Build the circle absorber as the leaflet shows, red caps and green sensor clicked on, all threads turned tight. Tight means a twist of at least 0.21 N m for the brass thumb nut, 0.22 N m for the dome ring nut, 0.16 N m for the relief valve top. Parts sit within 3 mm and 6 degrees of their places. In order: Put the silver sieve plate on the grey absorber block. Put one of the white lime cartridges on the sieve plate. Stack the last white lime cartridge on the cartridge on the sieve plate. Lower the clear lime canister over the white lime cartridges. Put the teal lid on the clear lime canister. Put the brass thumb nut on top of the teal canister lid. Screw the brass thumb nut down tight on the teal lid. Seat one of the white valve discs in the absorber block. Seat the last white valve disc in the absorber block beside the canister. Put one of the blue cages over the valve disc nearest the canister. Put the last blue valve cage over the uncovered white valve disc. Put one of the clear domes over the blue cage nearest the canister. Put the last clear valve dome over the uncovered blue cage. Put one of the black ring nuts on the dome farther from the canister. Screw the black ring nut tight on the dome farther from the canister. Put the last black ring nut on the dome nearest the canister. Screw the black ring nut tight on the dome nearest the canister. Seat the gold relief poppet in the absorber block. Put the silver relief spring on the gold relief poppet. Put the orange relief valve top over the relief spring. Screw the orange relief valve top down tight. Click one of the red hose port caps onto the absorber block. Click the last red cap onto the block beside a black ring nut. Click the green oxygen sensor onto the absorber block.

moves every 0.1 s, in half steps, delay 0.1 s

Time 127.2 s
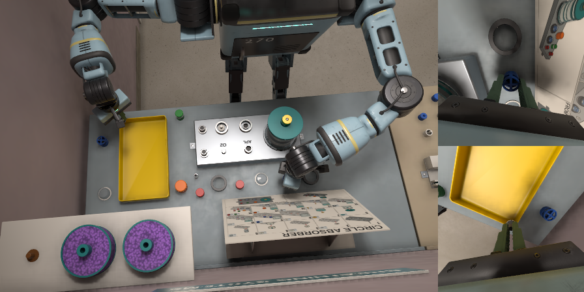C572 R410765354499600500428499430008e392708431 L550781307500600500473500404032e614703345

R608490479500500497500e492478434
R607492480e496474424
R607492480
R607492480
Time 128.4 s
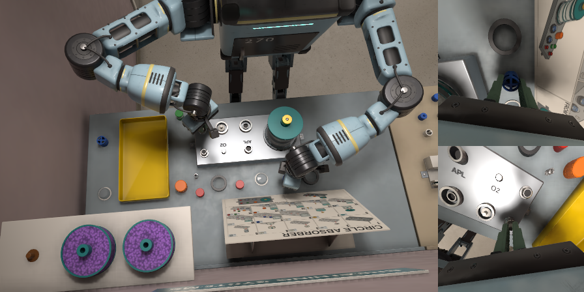C572 R481759345500600500428500430008e407687367 L550781307500600500473500404032e614703345

R607490515500500497500e591480420
R605496521e597484428
R598504523
R580512518
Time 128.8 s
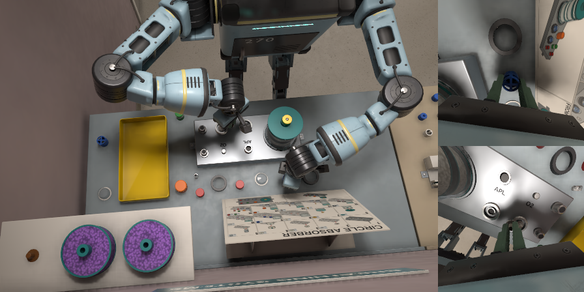C572 R505758348500600500428500430008e428683349 L550781307500600500473500404032e614703345

R559524512
R532528507
R509526502
R500518500
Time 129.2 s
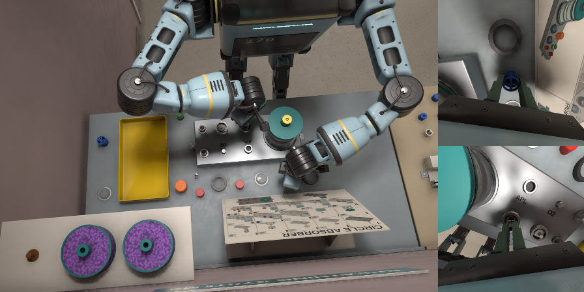C572 R516763351501600500428501430008e442685340 L550781307500600500473500404032e614703345

R500508500
R500502500
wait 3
R500500500
hold
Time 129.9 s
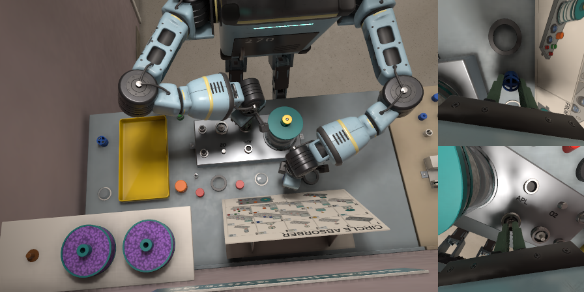C572 R515765351501600500428501430008e442687340 L550781307500600500473500404032e614703345

hold
R500502500
R500506500
R499508501
R499508501
R500508500
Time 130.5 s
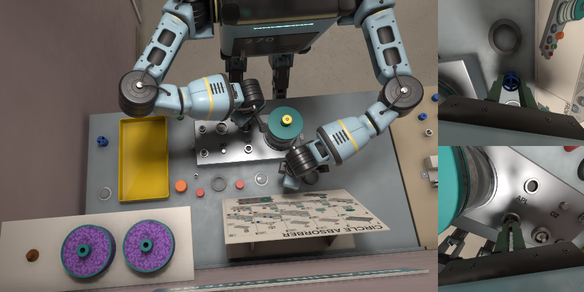C572 R515766351501600500428501430008e442687340 L550781307500600500473500404032e614703345

R500510500
R500510500
R500510500
R500508500
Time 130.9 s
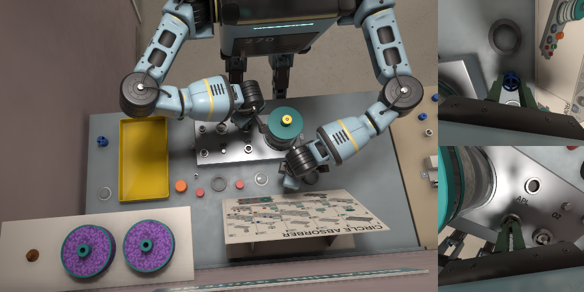C572 R515768351501600500428501430008e443689340 L550781307500600500473500404032e614703345

hold
hold
R500500500500500500511
hold
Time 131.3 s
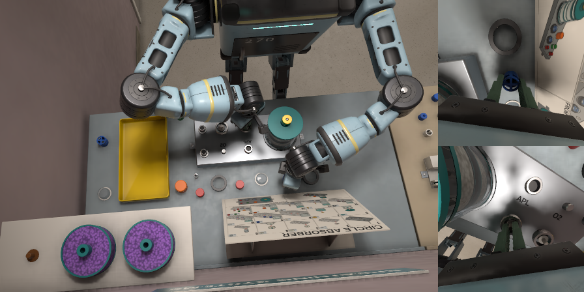C572 R515769351501600500428501430009e443689339 L550781307500600500473500404032e614703345

hold
hold
R500498500
R499484501e503482503
R492470500 L500496500
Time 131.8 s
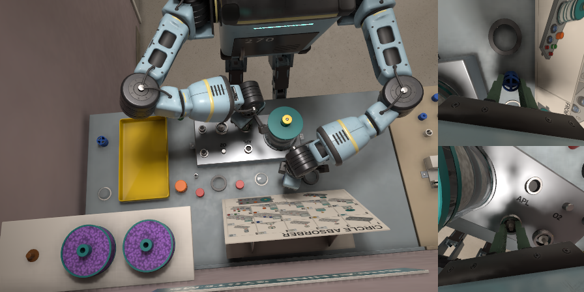C572 R515768351501600500428501430019e443689339 L550781307500600500473500404032e614703345

R467470498501500501503 L499478501
R440478492501500501506 L495460503
R416490492501500501500 L484448509
R402500493503500505505 L474444520
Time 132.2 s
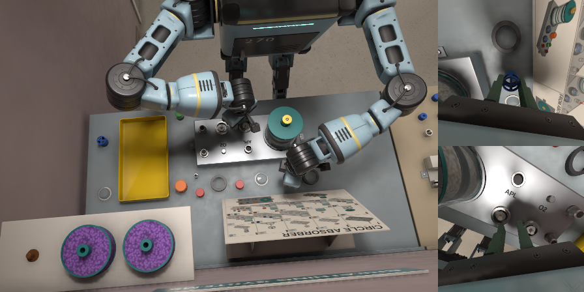C572 R506763350500600501428501430025e435685344 L550775307500600500473500404032e614701345

R398502491505500507500 L459448531
R399500490506500505504e422502569 L446456540
R398502491507500507500 L431468551
R396502493506500508505 L420476560
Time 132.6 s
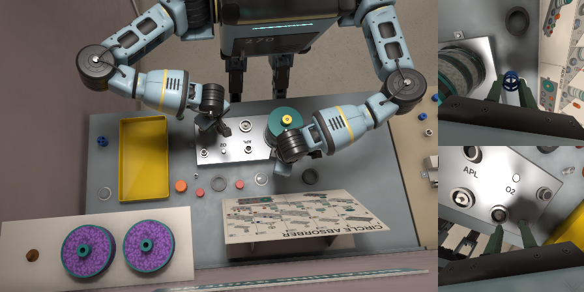C572 R484763348497600504428501430034e415686358 L539764315500600500473500404032e611695344

R396502493506500508500 L417482565e439482496
R398500491506500508504 L422484569
R399500493506500508500 L435484573
R398502491506500508504 L446486578500500500500
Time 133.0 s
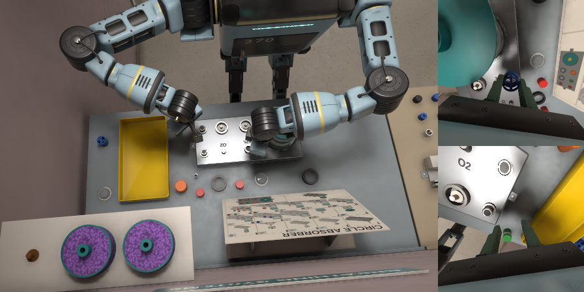C572 R461763346492599509428501430043e401690375 L522760329501600500473500404032e598691343

R398502491506500508500 L463490583
R398500491506500508505 L478494582
R399500490506500508500 L490512569
R399502490506500508504 L496530550
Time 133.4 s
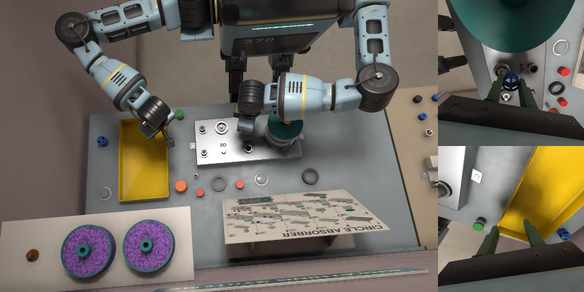C572 R438764345487598514428500430052e394695391 L515758347501600500473500404032e591689344

R399502490506500508500 L499534526501500499500
R398504491 L499528507
R400512491503500503500 L500518500
R402520493 L501508499
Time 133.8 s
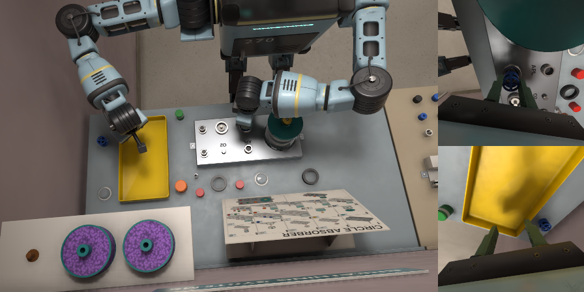C572 R415765343483597518428500430056e391698400 L514765352501600500473501404032e589692344

R405524492 L501502499
R410526492
R422524492
R436520494
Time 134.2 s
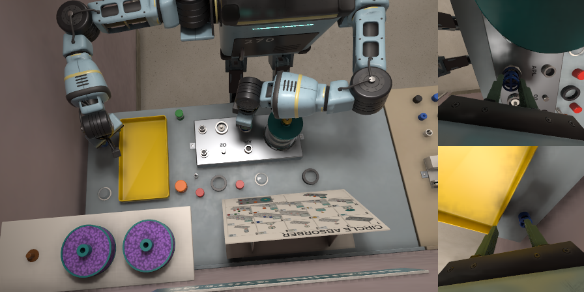C572 R395770341483597518428501430056e391700405 L515765352501600500473500404032e589693344

R454514494
R471508496
R486504498
hold
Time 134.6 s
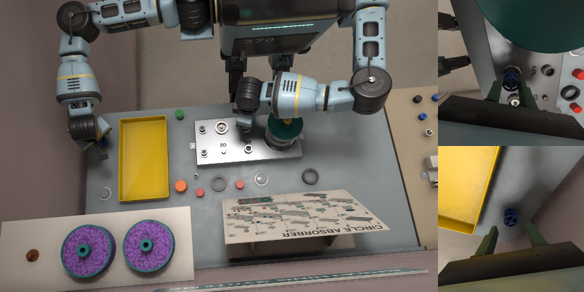C572 R386773340482597518428500430056e391700405 L515765352501600500473501404032e589693344

hold
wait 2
L500502500
L500506497499500501500
L500508497
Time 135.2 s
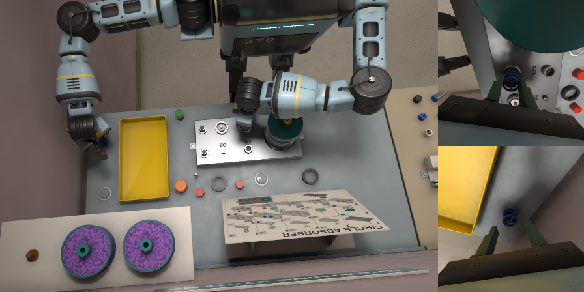C572 R385773340482597518428500430056e391700405 L515765352501600500473500404032e589693344

L500510500
L500510500
L500510500
L500500500
